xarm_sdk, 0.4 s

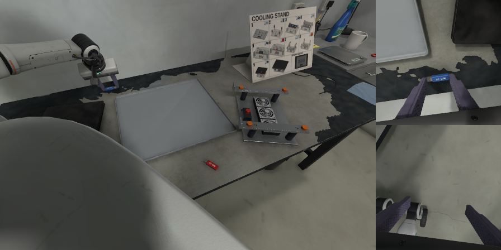R 392 -296 168, 0 0 -100, 0 -100 0, 128. L 393 730 34, 24 42 -87, -87 50 0, 51. Base. Head 39 49. Camera 131 49 474, 51 41 -75, 62 -78 0
right.set_servo_cartesian([392.2, -295.8, 167.7, -180.0, 0.0, 0.0])
right.set_gripper_position(850)
left.set_servo_cartesian([392.9, 730.3, 33.6, -179.9, 29.0, -120.0])
left.set_gripper_position(342)
base.move(0.0, 0.0, 0.0)
head.move(38.6, 48.9)

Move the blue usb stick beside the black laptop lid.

right.set_servo_cartesian([392.3, -295.7, 167.7, -180.0, 0.0, 0.0])
left.set_servo_cartesian([391.0, 727.8, 23.4, -180.0, 28.6, -120.0])
left.set_gripper_position(323)
head.move(38.5, 48.9)
